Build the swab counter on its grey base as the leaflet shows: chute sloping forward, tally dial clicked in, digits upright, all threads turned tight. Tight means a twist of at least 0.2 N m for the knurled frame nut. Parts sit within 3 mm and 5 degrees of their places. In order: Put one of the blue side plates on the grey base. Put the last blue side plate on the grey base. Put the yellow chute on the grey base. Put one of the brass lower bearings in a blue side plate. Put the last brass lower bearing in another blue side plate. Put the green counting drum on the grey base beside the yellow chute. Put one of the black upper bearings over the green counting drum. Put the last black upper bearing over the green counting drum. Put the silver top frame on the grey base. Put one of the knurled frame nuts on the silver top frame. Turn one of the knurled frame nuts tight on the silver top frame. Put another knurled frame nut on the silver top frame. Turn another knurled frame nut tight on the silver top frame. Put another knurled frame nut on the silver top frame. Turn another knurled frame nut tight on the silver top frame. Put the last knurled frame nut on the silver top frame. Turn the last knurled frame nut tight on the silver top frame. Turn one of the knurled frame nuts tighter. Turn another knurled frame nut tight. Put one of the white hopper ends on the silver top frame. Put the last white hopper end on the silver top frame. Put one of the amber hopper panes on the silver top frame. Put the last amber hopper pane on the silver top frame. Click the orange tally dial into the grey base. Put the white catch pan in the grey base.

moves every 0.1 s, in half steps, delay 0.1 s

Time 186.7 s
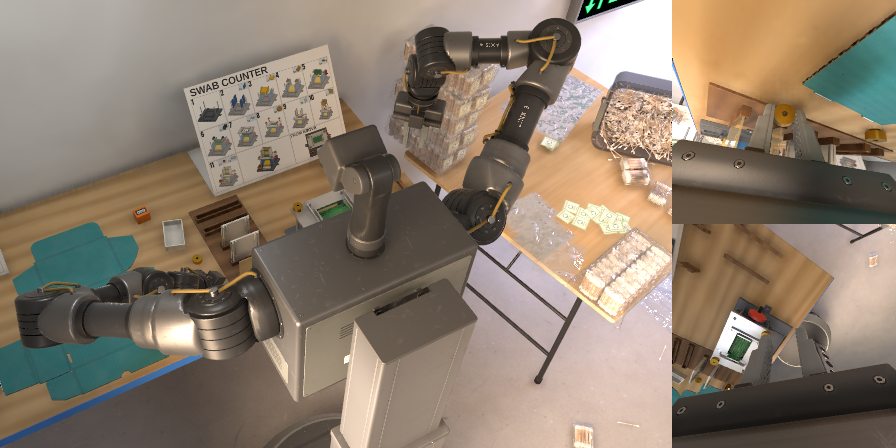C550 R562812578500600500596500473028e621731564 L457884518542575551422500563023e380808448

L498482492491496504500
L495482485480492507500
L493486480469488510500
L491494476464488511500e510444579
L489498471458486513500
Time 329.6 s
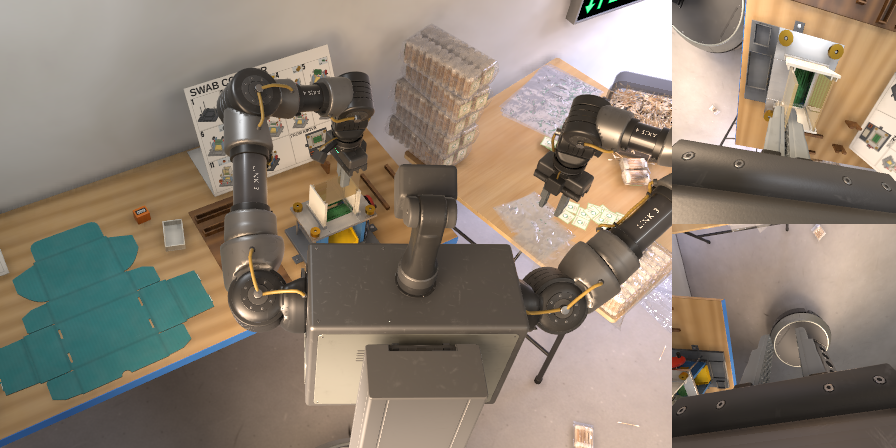C550 R635812530500600500573500432028e680731490 L522828558500600500450500587002e471740527

hold
hold
hold
L500520500
L500542500
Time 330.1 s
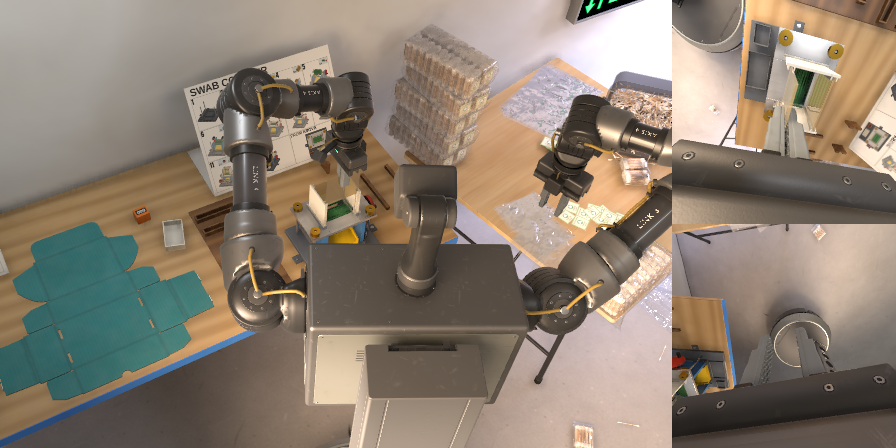C550 R635812529500600500573500432028e680731490 L522828558500600500450500587002e471740527

L498560499
L500562500
L500560500
L500552500
L500540500
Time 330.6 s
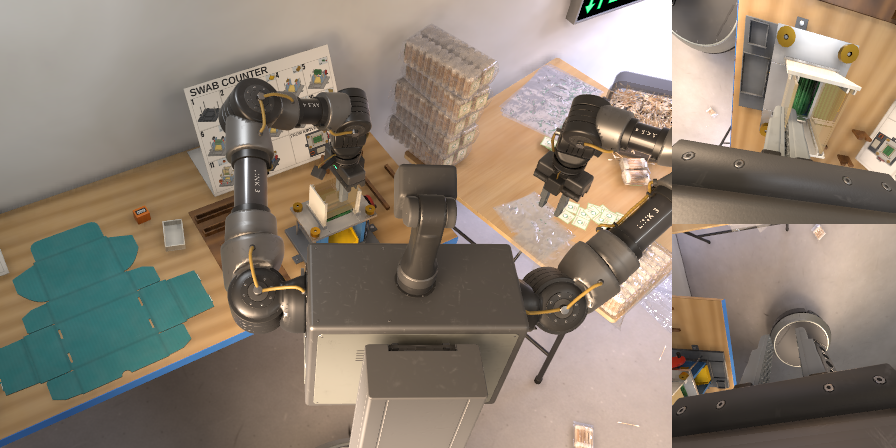C550 R635812530500600500573500432028e680731490 L521843558500600500450500587002e471750530

L501526498e507512504
L500512500
hold
hold
hold
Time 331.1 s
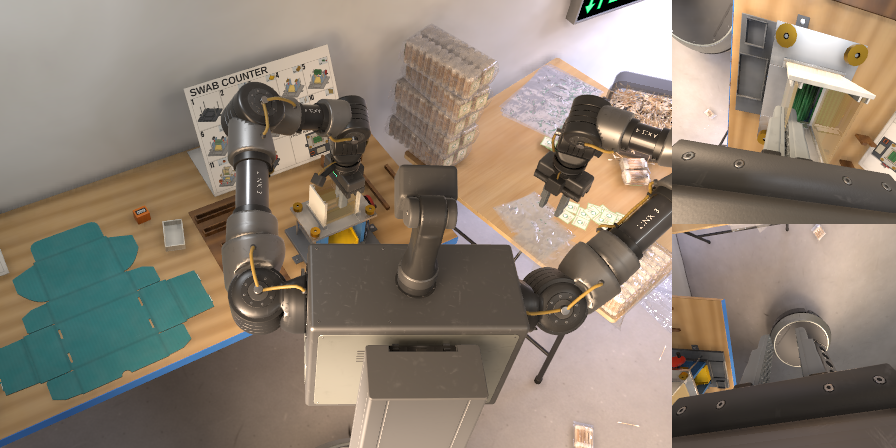C550 R635812529500600500573500432028e680731490 L522846558500600500450500587002e472752531

L500504500500500500540
L500502500500500500540
L500502500500500500540
L500502500500500500540
L500502500500500500540
L498500499500500500540
L499498497500500500532
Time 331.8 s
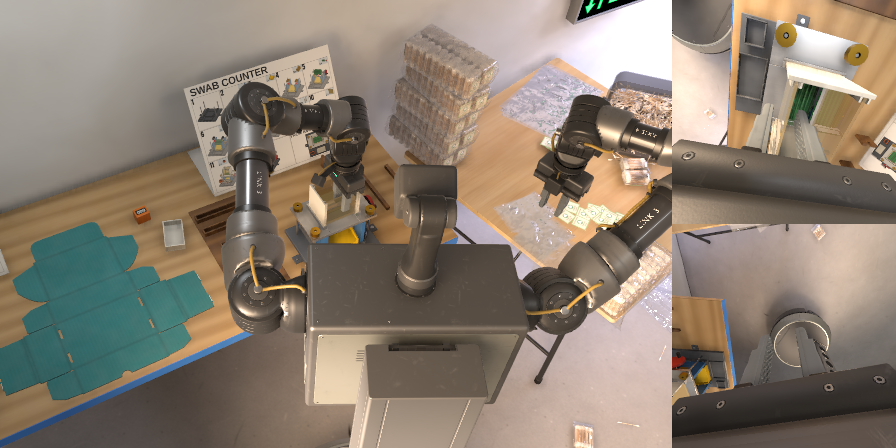C550 R635812530500600500573500432028e680732490 L522847558500600500450500587041e472752531

hold
L500500500
hold
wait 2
L500494500
L500478500
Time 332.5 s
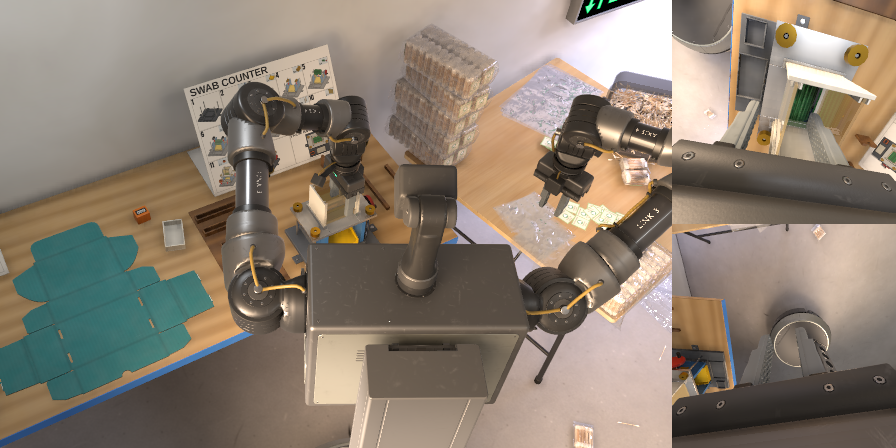C550 R635812529500600500573500432028e680731490 L521846558500600500450500587059e472752531

L498460499
L491446500500502500500
L479446500500506500500
L447460504500520500500
L414480509498534499500
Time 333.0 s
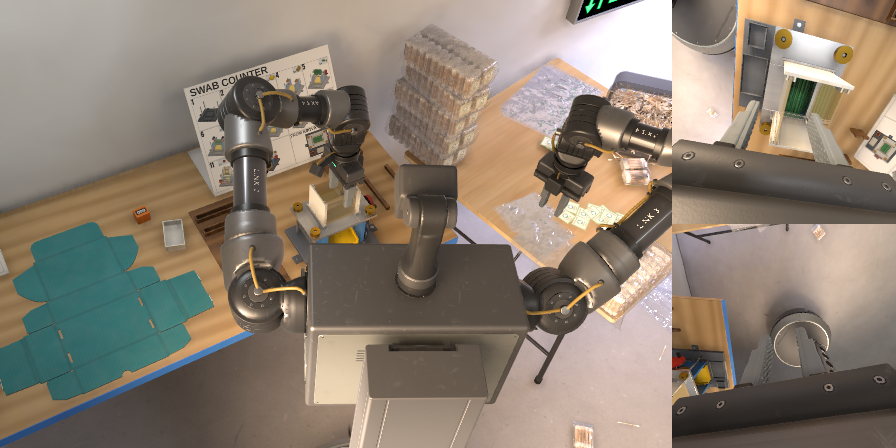C550 R636812529500600500573500432028e680732490 L519836558500600500453500588059e467744528

L387502512498546499500e419484477
L373518513500554500500
L373532513500556500500
L376542512500556500500
L376550512500556500500e419540481
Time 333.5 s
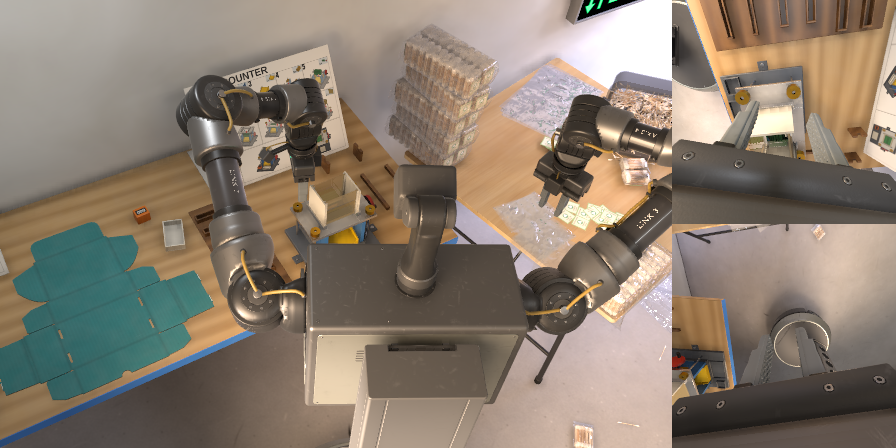C550 R635812529500600500573500432028e681732490 L490839561500600499493501600059e447744522

L376550512502556501500e415554479
L376550512502556501500e422554476
L376548512502556501500e431550475
L376550512500558500500e439550474
L377548513502558501500e446544474
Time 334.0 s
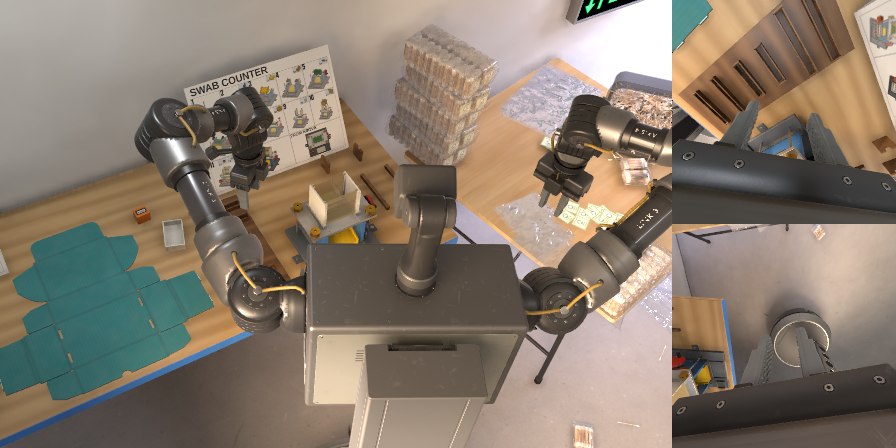C550 R635812529500600500573500432028e681731490 L460851564500600500540500592059e428757516

L378548511502556501500e452548475
L377548513502556501500e463550481
L376550512500556500500e469550482
L377548513502554501500e481554489
L386546511502544501500
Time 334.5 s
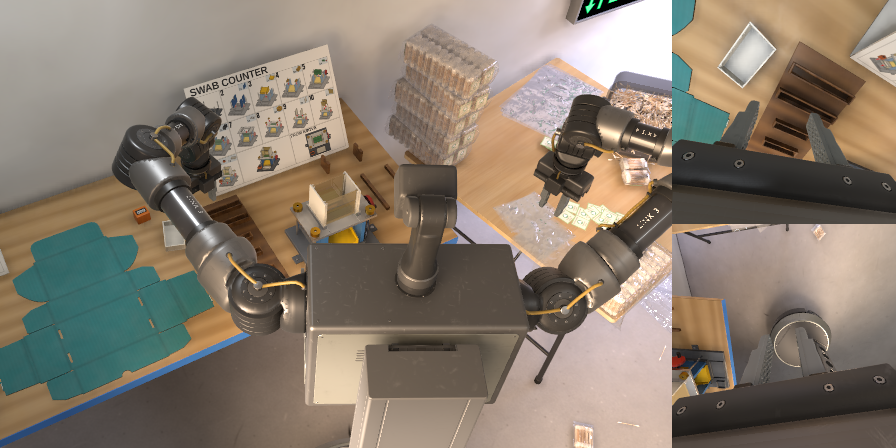C550 R635812529500600500573500432028e680732490 L429864567501600500578500562059e419769512

L400538510502530501500
L424530508502516501500e504536505
L448520507e506534506
L472510505
hold
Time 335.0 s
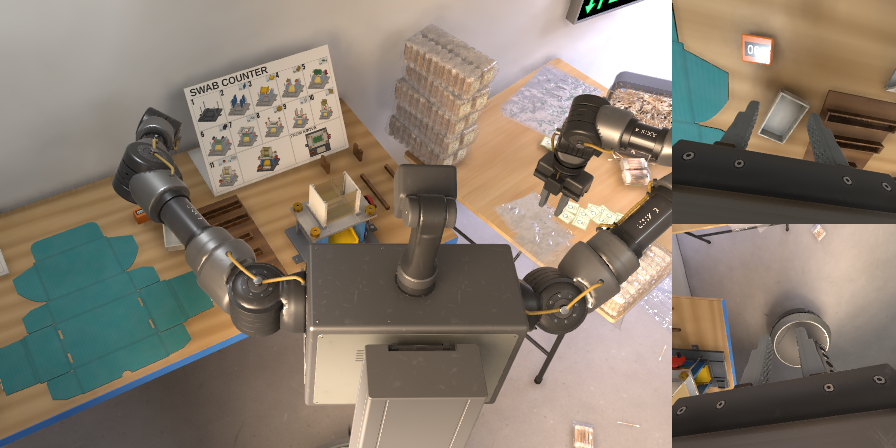C550 R635812529500600500573500432028e680732490 L409872569500600500588499547059e420778513

hold
hold
hold
B505500503
B517500511
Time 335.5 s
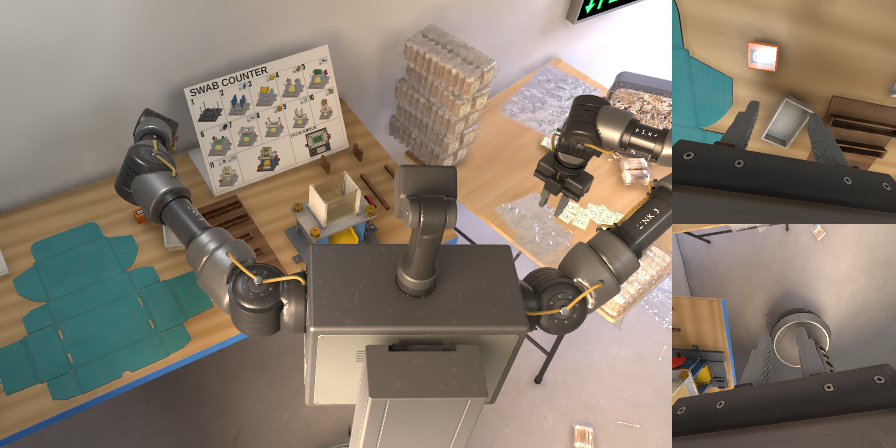C550 R635812530500600500573500432028e680732491 L408872569500600501588500547059e420778513

B532501521
L499508506 B543501528
R495504513 L496510507 B545501528
B537501523
B521500514
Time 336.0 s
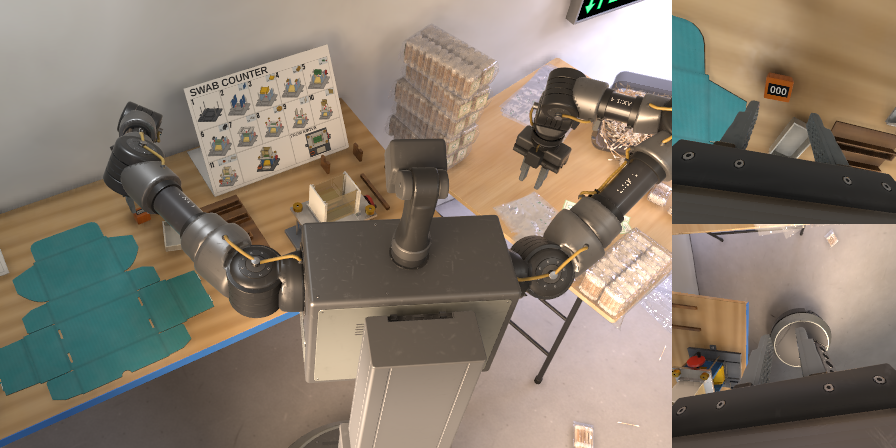C550 R624813557501600500579499438028e672731522 L395873576500600500584500554059e410778520

R504494484 L503490490
hold
hold
hold
hold
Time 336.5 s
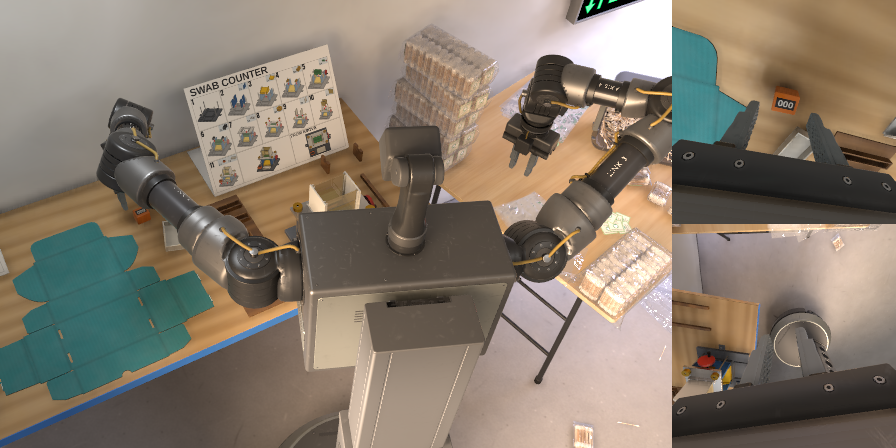C550 R623811558500600501580501439028e672731524 L393870575500600501583499555059e410778521

hold
hold
hold
hold
hold
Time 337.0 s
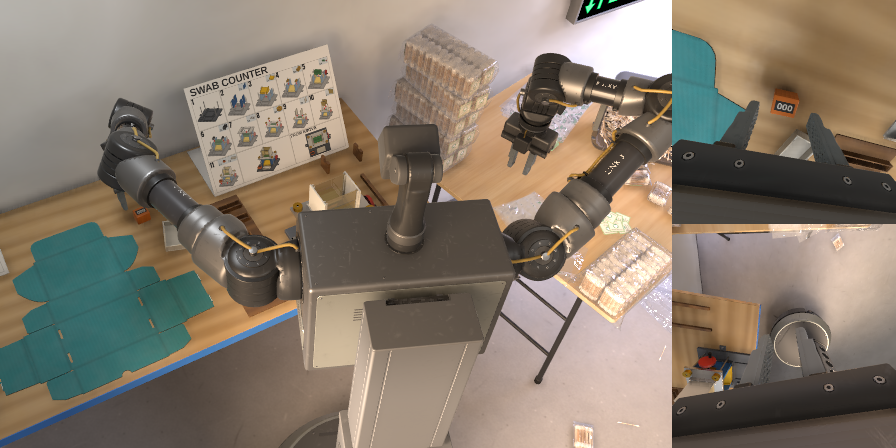C550 R623812559500600500580500440028e671731525 L393871576500600501583500555059e410778521

L500506504
L501520503
L503534499500502500500
L504548498
L502552501
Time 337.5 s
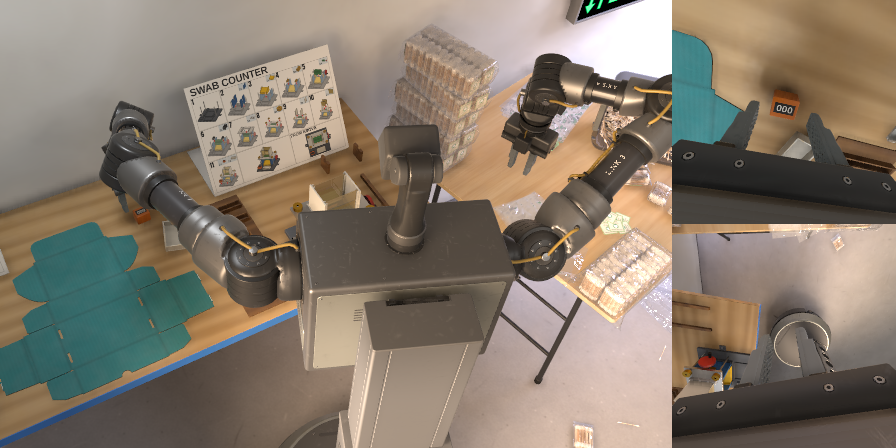C550 R623812560500600500580500440028e671731525 L393876576500600500584500555059e411782523

L502546501498500499500
L501532503
L500516500
hold
L501500498
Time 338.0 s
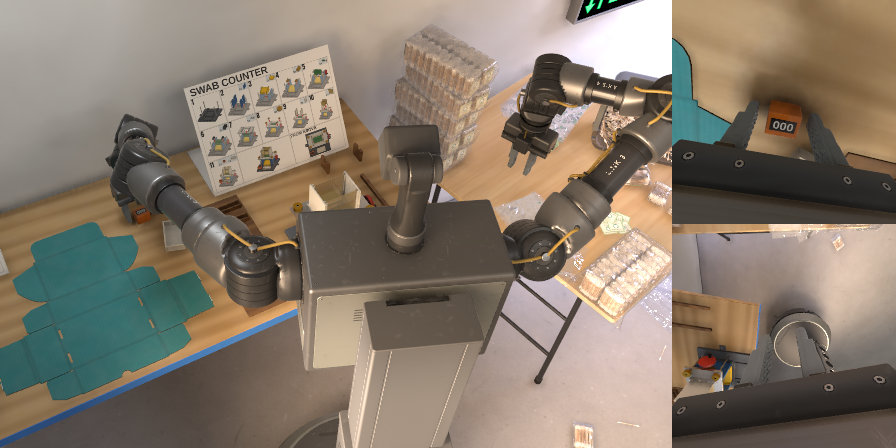C550 R623812560500600500580500440028e671732525 L393885576501600499584500555059e414787525

hold
hold
L500500500500500500460
L500500500500500500460
L500500500500500500460
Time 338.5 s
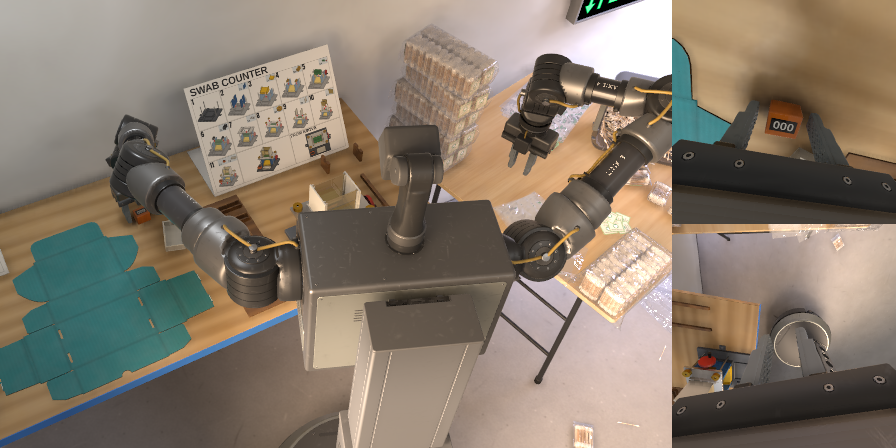C550 R622812560500600500580500440028e671732525 L393885576501600500584500555059e414787524

L500500500500500500460
L500500500500500500460
hold
L500486500
L503462499
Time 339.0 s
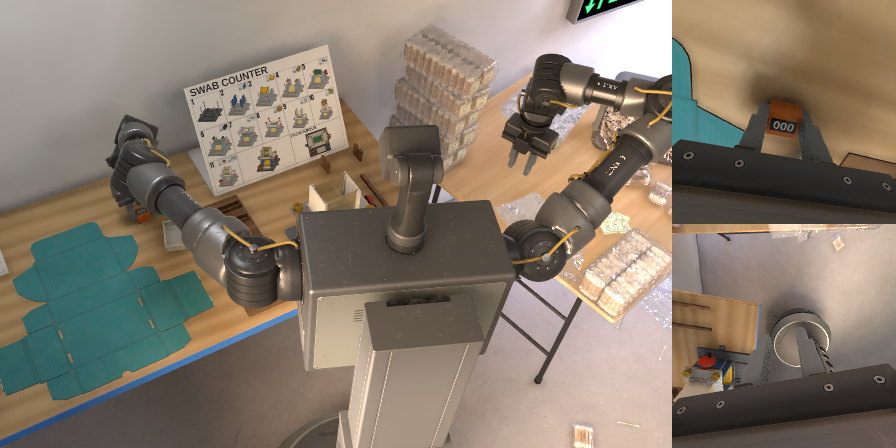C550 R623812560500600500580500440028e671732525 L393885576501600500584500555035e414787524

L523438492500514500500
L557428477500536500500
L590434466500562500500
L611444459500584500500
L619454457498596499500
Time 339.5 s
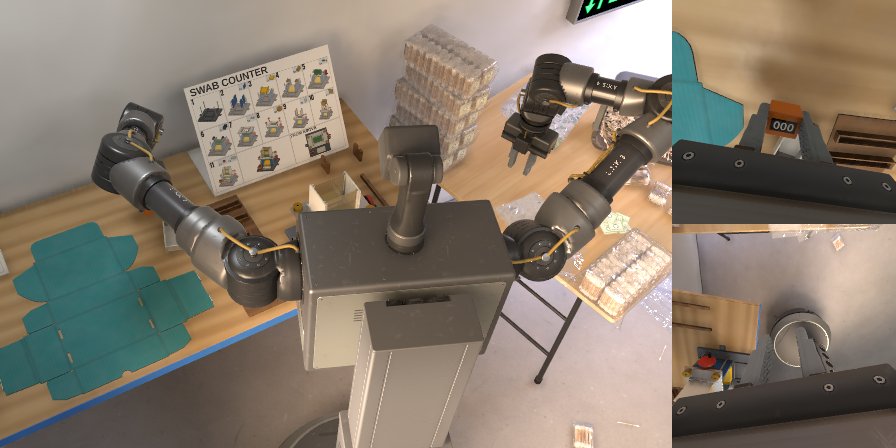C550 R622812560500600500580500440028e671732525 L406870572500600500596500528035e405772516

L621458456498602499500e499446493
L622460455498602499500
L622458455498602499500
L624458460498606499500
L622458475498608499500
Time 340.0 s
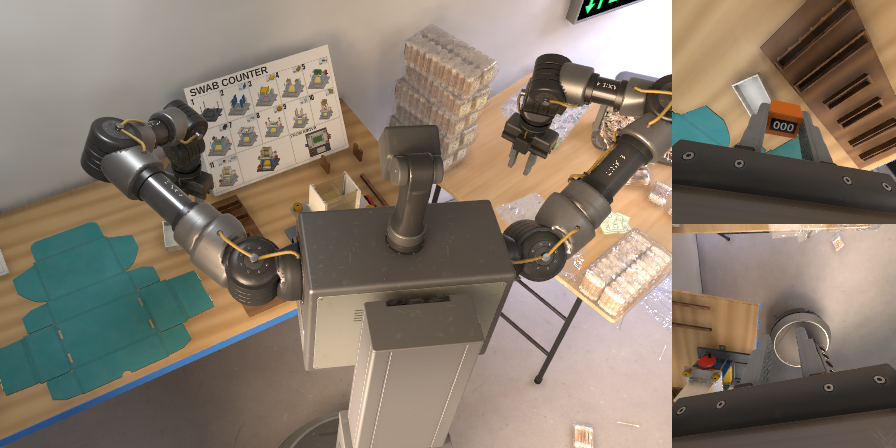C550 R623812560500600500580500440028e671732525 L435860561499600501584501445035e407761517

L624460492497610498500
L626460509497610498500e577458560
L627458512498606499500e586454558
L629456504500602500500e589454553
L626458484501596498500e585458541
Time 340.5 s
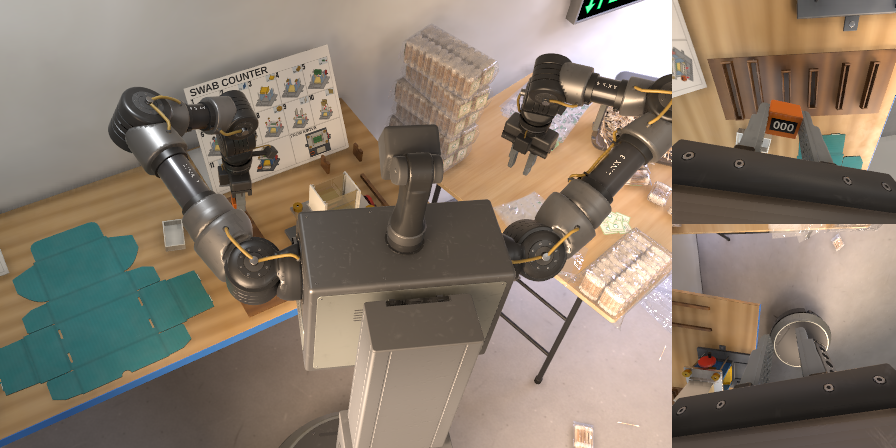C550 R623812560501600500580500440028e671731525 L466850561500600500506500400035e425750530

L622456464499592497500
L614458445498586499500
L610458436500584500500
L605470429500580500500
L602492422498576499500
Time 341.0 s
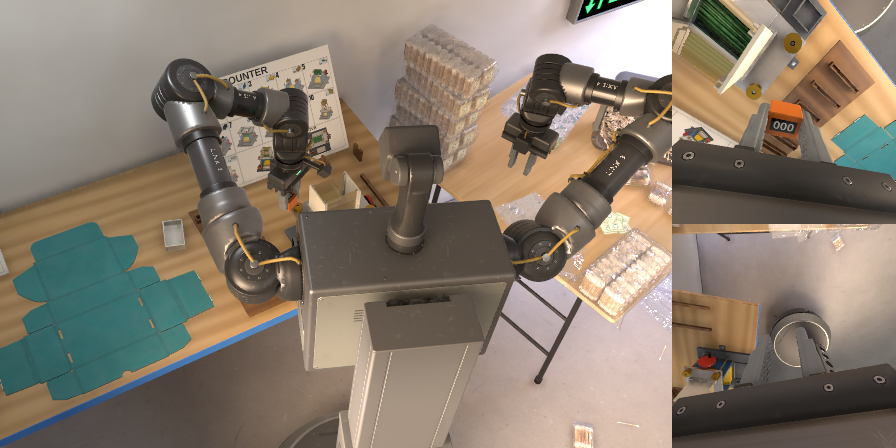C550 R622812560501600500580500440028e671731525 L495839550500600501435500424035e445740536

L587522423498556499500
L571550432498532499500e582528533
L549560450
L531554465
L515536481
